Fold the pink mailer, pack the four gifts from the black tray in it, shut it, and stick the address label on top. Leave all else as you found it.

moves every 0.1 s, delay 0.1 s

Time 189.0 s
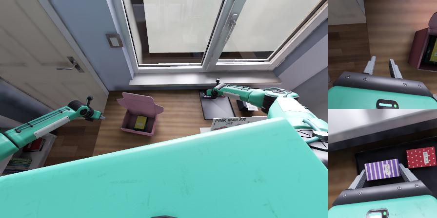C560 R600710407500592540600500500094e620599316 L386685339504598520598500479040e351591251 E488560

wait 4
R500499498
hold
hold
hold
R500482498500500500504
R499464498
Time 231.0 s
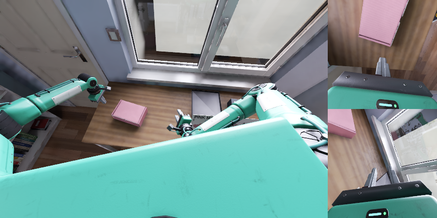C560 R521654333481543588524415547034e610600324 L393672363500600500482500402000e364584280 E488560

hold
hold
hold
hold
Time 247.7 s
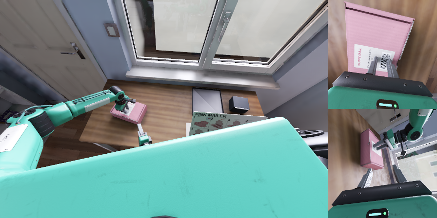C560 R462671315461527588511406533060e574645284 L427693358500600500469500405028e379598290 E488560

L500502498
L500488498
L498472500e490484502
L489458506
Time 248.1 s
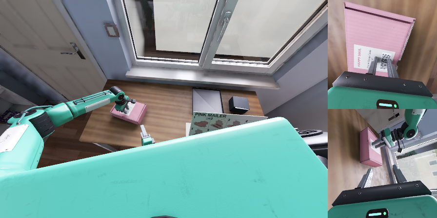C560 R466669313462526589511406532060e577645283 L427692358500600500469500405028e379598289 E488560

L479454510500500500540
L469459516500500500540
L462467520500500500540
L459472522499500500522
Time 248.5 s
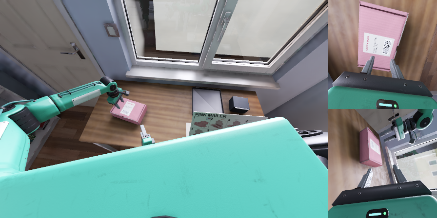C560 R466669313462526589511406532060e577645283 L419674363500600500469500405058e372588289 E488560

L462474521
L469478516
L478484511
L489491505
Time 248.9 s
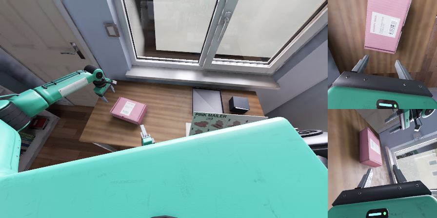C560 R466669313462526589511406532060e578645283 L402663371501600500469500405080e369582288 E488560

hold
hold
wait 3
L502499499
hold
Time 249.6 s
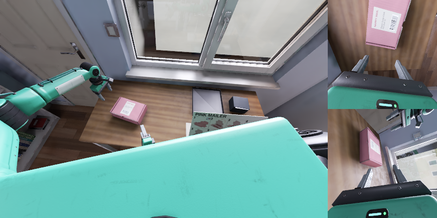C560 R466669313462526589511406532060e577645283 L399661373500600500469500405080e368581288 E488560

hold
hold
hold
hold
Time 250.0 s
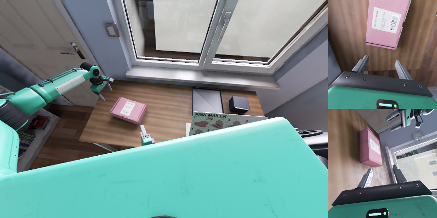C560 R466669313462526589511406532060e577645283 L399661373500600500469500405080e369581289 E488560

hold
hold
hold
hold
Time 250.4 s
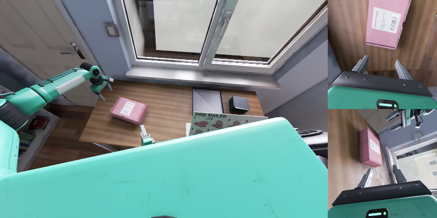C560 R466669313462526589511406532060e577645283 L399661373500600500469500405080e369581289 E488560

done
